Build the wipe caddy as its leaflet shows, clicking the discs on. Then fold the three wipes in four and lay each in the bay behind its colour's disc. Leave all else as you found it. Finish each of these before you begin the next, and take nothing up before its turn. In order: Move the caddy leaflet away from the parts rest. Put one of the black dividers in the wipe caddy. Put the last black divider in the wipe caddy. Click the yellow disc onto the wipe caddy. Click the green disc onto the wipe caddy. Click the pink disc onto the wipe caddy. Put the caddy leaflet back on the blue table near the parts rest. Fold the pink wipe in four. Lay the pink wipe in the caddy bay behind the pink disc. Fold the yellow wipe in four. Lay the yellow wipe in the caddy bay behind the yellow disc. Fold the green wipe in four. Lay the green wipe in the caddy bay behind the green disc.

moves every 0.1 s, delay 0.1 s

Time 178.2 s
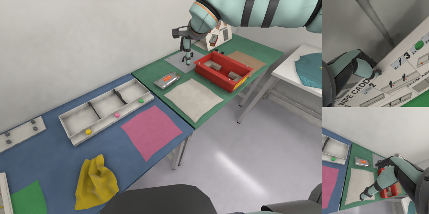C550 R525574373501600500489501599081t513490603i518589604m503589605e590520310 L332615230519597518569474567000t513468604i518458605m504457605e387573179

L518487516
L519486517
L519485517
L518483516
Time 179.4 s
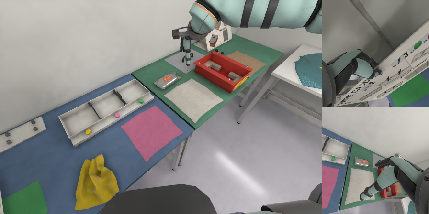C550 R525575373501600499489501599081t513490603i518589604m503589605e590521310 L344597241518597518569475567000t513468604i518459605m503457605e382555181

L502497501500501500500
L504497510500507500500
L506497521501514500500
L507497529501520500500
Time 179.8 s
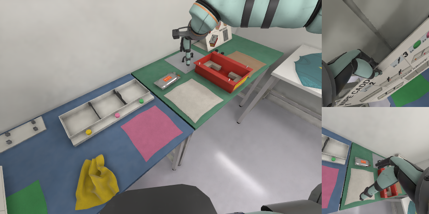C550 R525575373500600500489501599081t513490603i518589604m503589605e590521310 L345597248521597515579474556000t513468604i518459605m503458605e380555184

L507498534500523500500e490515520
L507498535500524500500e490515522
L506498535501524500500e491513522
L504497533501524500500e492512522
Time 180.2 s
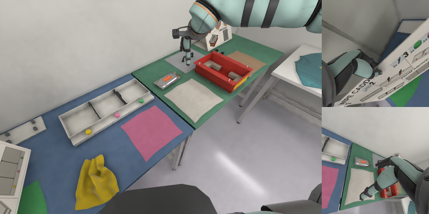C550 R525574373501600499489501599081t513490603i518589604m503589605e590520310 L347597263525597506594474524000t513468604i518459605m503458605e375560193

L502497531501524500500e493514523
L500497530501524500500e494515524
L498497529501524500500e495516525
L495497528501524500500e496516525
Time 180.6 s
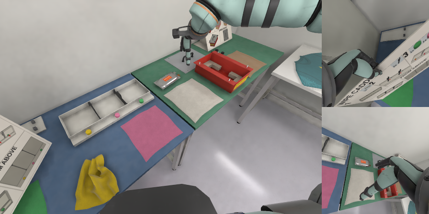C550 R525574373501600500489500599081t513490603i518589604m503589605e590520310 L346597277526597496596474489000t513468604i518459605m503458605e372566203

L493498527501524500500e498518523
L490498526501524500500
L487497524501524500500
L484497522501524500500
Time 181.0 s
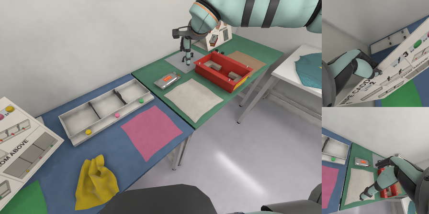C550 R525575373501600499489501599081t513490603i518589604m503589605e590520309 L341597287524596488587473459000t513468604i518459605m503458605e371572215

L482498521502523500500
L481502520501522500500e502514530
L483507518501521501500e503513529
L489514512501514501500
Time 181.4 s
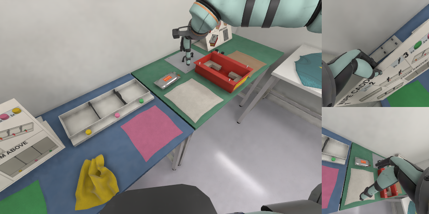C550 R525574373501600500489501599081t513490603i518589604m503589605e590520309 L333599296519596481568473432000t513468604i518459605m503458605e371577227

L494519506501506501500
L497520504
L496518505
L493512509
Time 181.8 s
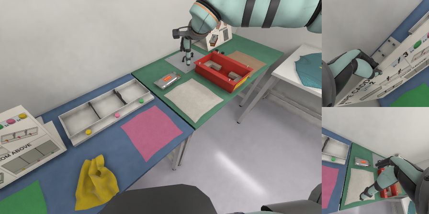C550 R525574373501600500489501599081t513490603i518589604m503589605e591520309 L329608299517597480564474428000t513468604i518459605m503458605e373581231

L490508513
L488506514
L489505513
L491506511
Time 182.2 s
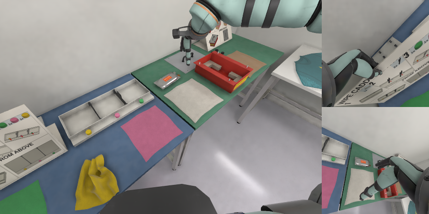C550 R525575373500600499489501599081t513490603i518589604m503589605e590520309 L323613306517597480564474428000t513468604i518459605m503458605e374581239

L491506509
L492506508
L494506507
L497504503
